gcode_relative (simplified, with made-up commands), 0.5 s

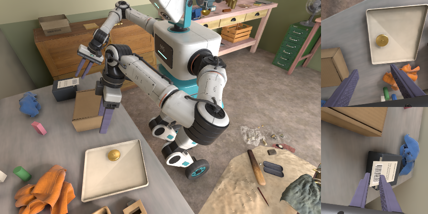R 552 -275 859, 64 -2 -77, 77 -2 64, 24. L 480 217 924, 39 -3 -92, 9 100 0, 80. Base. Camera 444 688 1374, -28 -68 -67, -92 39 -1

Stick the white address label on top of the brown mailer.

T1 G91 G1 X23.5 Y0.0 Z-12.0
